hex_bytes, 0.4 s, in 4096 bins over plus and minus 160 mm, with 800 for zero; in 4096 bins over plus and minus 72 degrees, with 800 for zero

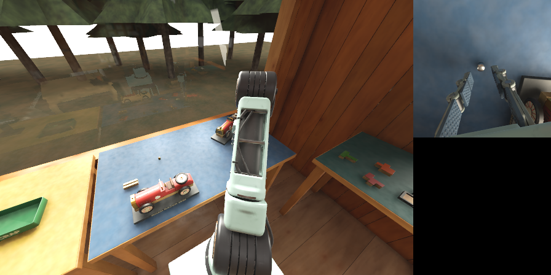R 198 618 630, 0 100 1, -95 0 31, 42. Base. Camera 676, 0 65 76, 100 0 0

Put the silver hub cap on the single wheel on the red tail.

84B7E7918800800800B24800800800
